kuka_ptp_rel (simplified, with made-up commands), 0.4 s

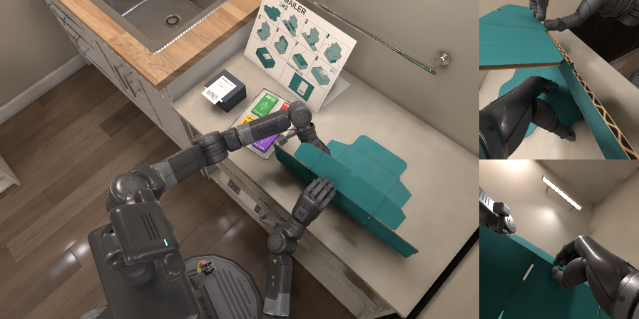R joints 31 9 -53 94 -100 -36 113, 555 67 936, 93 35 -12, 11 4 99, 4, tips 17 36 121, 20 52 122, 4 58 123, -12 64 121, -28 66 109. L joints 62 22 -33 56 76 -88 -52, 587 168 800, -17 -6 -98, -32 95 0, 96, tips 15 13 123, 21 -106 124, 4 -107 125, -13 -107 122, -28 -104 102. Torso joints 228. Base. Camera 211 -254 1979, 14 44 -89, 89 -45 -9

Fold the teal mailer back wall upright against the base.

R: PTP_REL {A1 0.12, A2 -0.38, A3 0.46, A4 -0.51, A5 1.07, A6 0.84, A7 -0.84}
R: GRIP(20.9)
R: SET_thumb({thumb_x -2.6, thumb_y -11.0, thumb_z 4.6})
R: SET_index({index_x 1.0, index_y 13.2, index_z 3.4})
R: SET_middle({middle_x 0.0, middle_y 6.1, middle_z 2.0})
L: SET_middle({middle_x -1.0, middle_y 0.2, middle_z 0.1})
